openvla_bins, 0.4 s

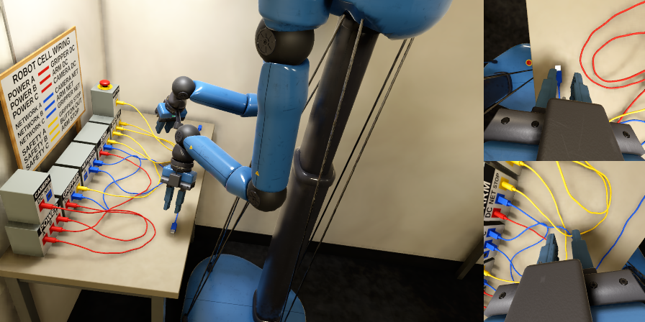R -291 -120 1337, -46 53 72, 80 -11 59, 24. L -213 141 1112, -24 95 20, -96 -27 12, 24. Base. Camera 1711, 15 -80 -58

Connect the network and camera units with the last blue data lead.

152 96 193 126 160 144 66 130 125 142 131 116 118 66 128 128 128
